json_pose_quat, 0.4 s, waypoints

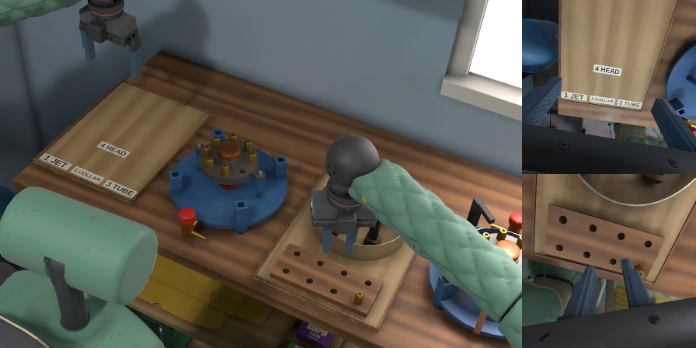R 472 -257 118, 1 1 -100, 50 -87 0, 30. L 606 328 222, 0 0 -100, -5 -100 0, 110. Camera -453 -546 1188, 65 32 -69, 47 -88 4
{"right": {"position": [0.472, -0.257, 0.118], "rotation": [0.002, -0.966, -0.257, -0.004], "gripper": 0.030}, "left": {"position": [0.606, 0.328, 0.222], "rotation": [0.002, 1.000, -0.026, 0.001], "gripper": 0.110}}

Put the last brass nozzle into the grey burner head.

{"right": {"position": [0.446, -0.323, 0.077], "rotation": [0.000, -0.966, -0.257, -0.002]}}
